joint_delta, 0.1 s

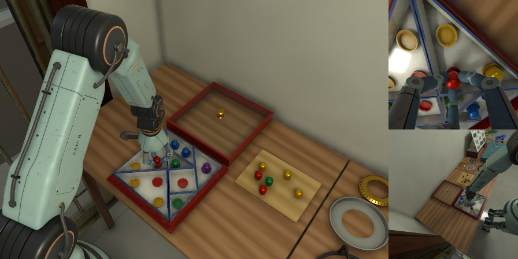R joints -19 35 117 -7 21 18, 389 142 50, 0 0 -100, 99 14 0, 21, tips 0 -17 147, 15 9 147, -18 10 147. Torso joints 276. Base. Camera -8 -378 920, 50 44 -75, 65 -76 -1

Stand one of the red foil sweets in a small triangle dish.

R500506499500496500485t500503499i497498498m504498498 B500500500
